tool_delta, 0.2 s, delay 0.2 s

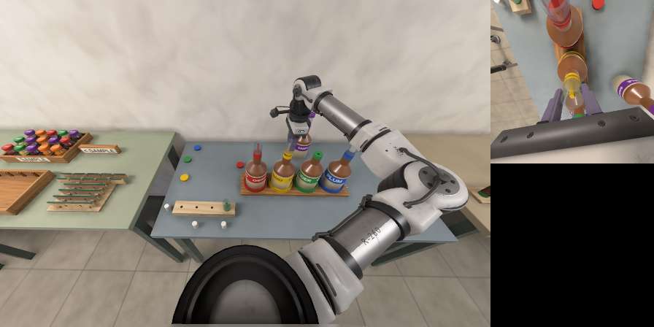R 183 438 498, -1 100 0, -5 0 100, 35. Base. Head 0 48. Camera 1463, 0 74 67, 100 0 0

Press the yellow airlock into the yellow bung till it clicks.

R500500527500500500491 B500500500 E500500
